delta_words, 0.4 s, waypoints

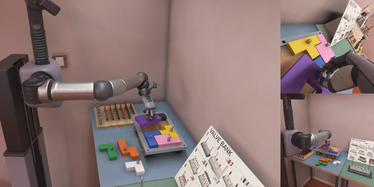R 56 719 1256, -3 100 7, 42 8 -91, 6, tips 13 31 104, 21 50 105, 5 49 104, -8 36 47. Base. Camera 873, 0 42 91, 100 -1 0

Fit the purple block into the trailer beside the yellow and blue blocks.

R right 21 down 16 near 15 tipaway 1 cw 11 close 6t502511496i498493497m500496498r500500500 B500500500
